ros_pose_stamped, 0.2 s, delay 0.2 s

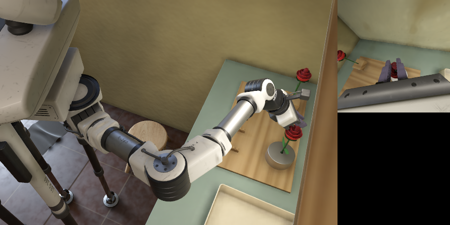R 912 66 255, 75 7 -66, 10 -99 0, 16. Base. Camera 527 -522 998, -4 62 -78, 100 7 0
pose: {position: {x: 0.9124, y: 0.0663, z: 0.2546}, orientation: {x: -0.908, y: -0.047, z: -0.415, w: 0.019}}
gripper: {position: 0.0156}
base: {forward: 0.0000, left: 0.0000, turn_left: 0.000}

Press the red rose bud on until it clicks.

pose: {position: {x: 0.9114, y: 0.0698, z: 0.2470}, orientation: {x: -0.910, y: -0.047, z: -0.411, w: 0.019}}
gripper: {position: 0.0000}
